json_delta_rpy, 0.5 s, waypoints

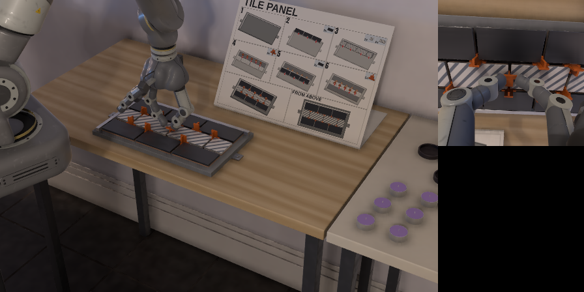R 475 69 52, 0 0 -100, -36 93 0, 13, tips 0 -20 176, 30 124 157, 0 17 178, -30 124 157. Base. Camera -239 -1129 906, 49 67 -56, 80 -60 -2

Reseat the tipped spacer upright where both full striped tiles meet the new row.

{"arm": {"position": {"x": 0.0, "y": 0.1, "z": -5.5}, "thumb": {"thumb_x": 0.0, "thumb_y": -0.5, "thumb_z": 0.2}, "index": {"index_x": 0.0, "index_y": 0.1, "index_z": -0.1}, "middle": {"middle_x": 0.0, "middle_y": 1.0, "middle_z": 0.1}, "ring": {"ring_x": 0.0, "ring_y": -0.2, "ring_z": 0.0}}, "base": {"forward": 0.1, "left": 0.0, "turn_left": 0.0}}
